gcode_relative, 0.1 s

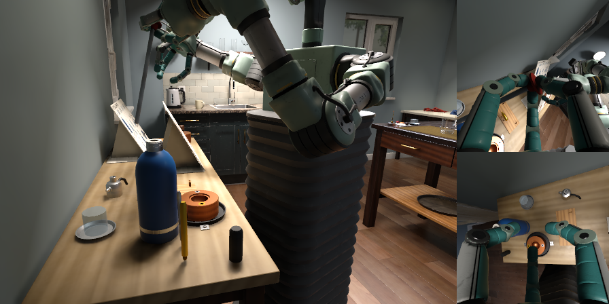R 454 -191 398, 57 3 -82, -74 -42 -53, 43, tips 0 -30 147, 25 15 147, -26 15 147. L 547 -25 498, 17 -97 -15, -32 -20 92, 11, tips 0 12 146, 13 -8 146, -12 -7 146. Base. Camera 811 599 391, -58 -77 -26, -80 60 1

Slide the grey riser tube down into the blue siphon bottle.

T1 G91 G1 X0.0 Y0.0 Z0.0 A0.0 B0.0 C0.0 S43.7
T2 G91 G1 X4.2 Y3.4 Z-5.1 A-3.7 B4.2 C2.0 S0.2
